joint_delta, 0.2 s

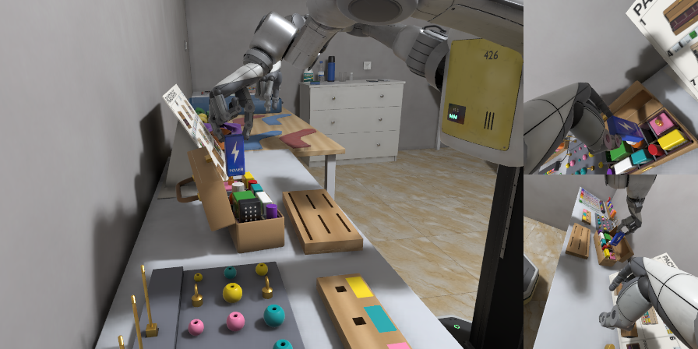R joints 106 105 -102 121 127 -52 -35, 504 -393 202, -1 0 -100, 50 87 0, 30, tips 13 19 134, 16 83 136, 7 47 80, -11 44 71. L joints 106 27 -90 100 70 -94 100, 650 -49 193, -2 24 -97, -99 -17 -2, 21, tips 14 -24 134, 16 -75 136, 7 -48 68, -11 -46 60. Torso joints 627. Base. Camera 698 730 354, -13 -94 -31, -99 15 -3

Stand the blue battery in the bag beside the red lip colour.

R500500500501500500501501t500500500i500500500m500500500r500500500 L479479487488473511517485t500484496i502515497m500500501r500500501 B500500500
